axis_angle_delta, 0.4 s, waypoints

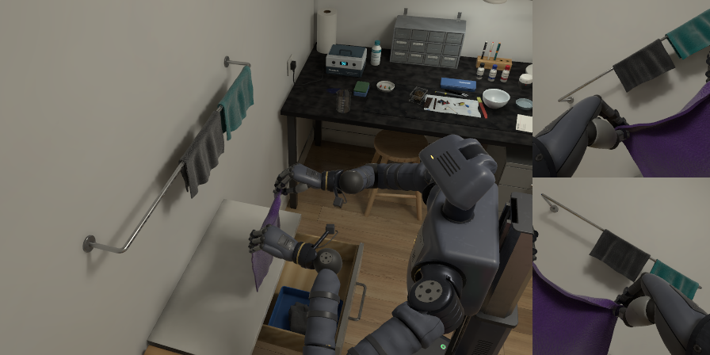R 550 -78 432, 76 20 -62, 64 0 77, 0, tips 16 40 125, 22 53 126, 4 49 126, -13 47 122, -27 49 109. L 549 127 433, 76 -19 -62, -63 0 -77, 0, tips 15 -39 125, 22 -52 126, 5 -51 126, -13 -46 122, -28 -49 110. Base. Camera 193 915 1458, 27 -68 -68, -95 -32 -6

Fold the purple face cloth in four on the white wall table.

right position: 0.0 -0.5 0.0; rotation: -0.31 0.81 -0.50 0.1; thumb: 0.6 4.4 -2.8; index: -0.4 -2.7 -1.4; middle: 0.2 -1.5 -0.9; little: 0.0 0.0 0.0
left position: 0.0 -0.5 -0.1; rotation: 0.34 0.65 -0.68 0.3; thumb: 0.6 -4.5 -2.8; index: -0.4 2.8 -1.5; middle: -0.1 1.3 -0.7; ring: 0.0 0.0 0.0; little: 0.0 0.0 0.0
base: 0.0 0.0 0.0
